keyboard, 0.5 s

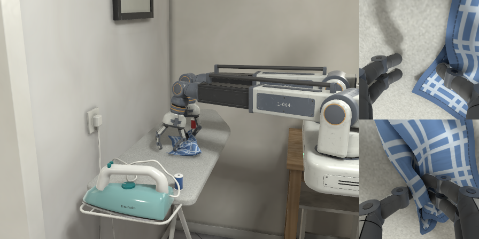R 47 546 1641, 5 99 -9, -98 6 20, 3, tips 0 -9 143, 12 11 145, -12 10 145. L -48 547 1506, -25 97 -3, 96 25 13, 45, tips 0 31 145, 12 -30 147, -12 -30 147. Camera 1451, 0 28 96, 100 0 0

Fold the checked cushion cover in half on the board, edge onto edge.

R> d6 r30 w2 x3 index 0 -1 0 L> z2
